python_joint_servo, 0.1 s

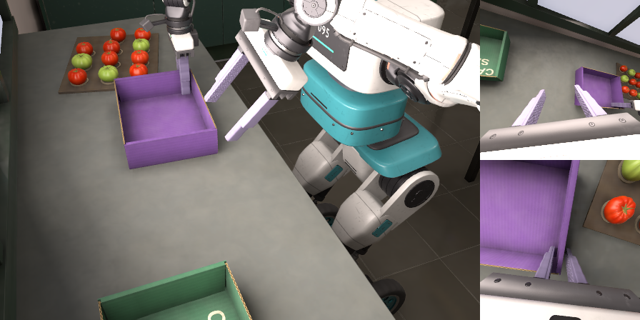R joints 124 50 -121 111 -72 79 60, 424 -241 19, 0 0 -100, -11 -99 0, 28. L joints 142 61 -111 109 -66 73 59, 481 222 224, 46 -32 -83, 10 -91 41, 75. Torso joints 215. Base. Camera 714 852 673, -30 -71 -63, -92 39 0
right.servo_j([2.158, 0.870, -2.114, 1.937, -1.252, 1.378, 1.047])
right.gripper.move(0.028)
left.servo_j([2.482, 1.068, -1.942, 1.902, -1.157, 1.268, 1.037])
left.gripper.move(0.075)
torso.move(0.215)
base.move(0.000, 0.000, 0.000)

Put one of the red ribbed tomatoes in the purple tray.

right.servo_j([2.178, 0.871, -2.099, 1.931, -1.231, 1.404, 1.041])
left.servo_j([2.482, 1.069, -1.942, 1.903, -1.157, 1.268, 1.038])
